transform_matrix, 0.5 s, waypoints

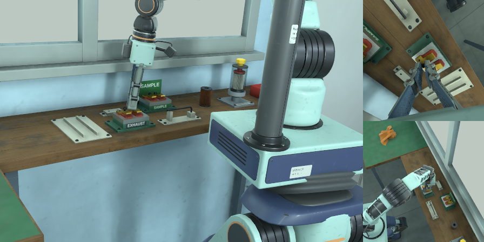R 425 244 66, 5 11 -99, -98 19 -3, 9. Camera -705 610 454, 85 -40 -35, -39 -92 8
matrix: -0.186 -0.981 0.049 0.425 -0.976 0.190 0.109 0.244 -0.117 -0.028 -0.993 0.066; gripper: 0.009

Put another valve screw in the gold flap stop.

matrix: -0.184 -0.982 0.050 0.426 -0.976 0.189 0.108 0.244 -0.116 -0.028 -0.993 0.066; gripper: 0.019
